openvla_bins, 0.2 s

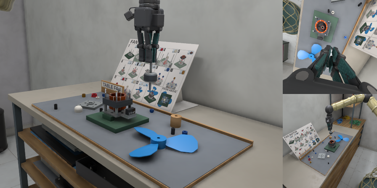R 20 -119 811, -3 97 26, 70 -16 69, 7. Camera 326, 3 -97 -26

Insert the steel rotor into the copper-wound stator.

97 111 128 128 128 128 0
